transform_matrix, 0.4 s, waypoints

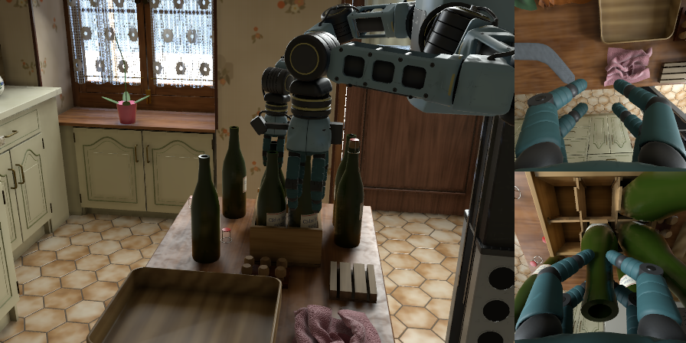R 447 -154 244, 4 1 -100, -10 100 1, 13, tips 21 -15 130, 19 15 131, -19 6 129, -19 -7 129. L 306 438 393, 0 0 -100, -3 -100 0, 33, tips 18 24 131, 19 -24 131, -19 -25 131, -19 25 131. Base. Camera 248 1240 724, 16 -93 -34, -98 -18 1
right matrix: -0.994 -0.098 0.040 0.447 -0.098 0.995 0.013 -0.154 -0.041 0.009 -0.999 0.244; gripper: 0.013; thumb: 0.021 -0.015 0.130; index: 0.019 0.015 0.131; middle: -0.019 0.006 0.129; ring: -0.019 -0.007 0.129
left matrix: 1.000 -0.029 -0.001 0.306 -0.029 -1.000 -0.002 0.438 -0.001 0.002 -1.000 0.393; gripper: 0.033; thumb: 0.018 0.024 0.131; index: 0.019 -0.024 0.131; middle: -0.019 -0.025 0.131; ring: -0.019 0.025 0.131
base: 0.000 0.000 0.000

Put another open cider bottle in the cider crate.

right matrix: -0.995 -0.098 0.034 0.447 -0.098 0.995 0.006 -0.154 -0.034 0.002 -0.999 0.244; gripper: 0.036; thumb: 0.019 -0.028 0.130; index: 0.019 0.026 0.131; middle: -0.019 0.027 0.130; ring: -0.019 -0.026 0.130
left matrix: 1.000 -0.026 -0.006 0.307 -0.026 -1.000 0.003 0.437 -0.006 -0.003 -1.000 0.393; gripper: 0.032; thumb: 0.019 0.025 0.131
